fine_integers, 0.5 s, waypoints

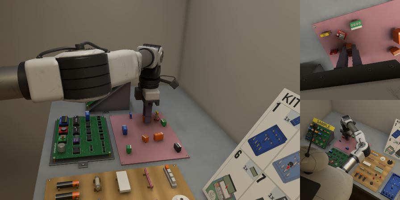R 838 141 874, 1 0 -100, -19 -98 0, 12. Camera 496 -552 1293, 41 81 -41, 91 -42 7
83821,14069,87403,31276,-2921,125,1158

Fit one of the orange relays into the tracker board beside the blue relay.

82015,14336,91810,31413,-662,10,0
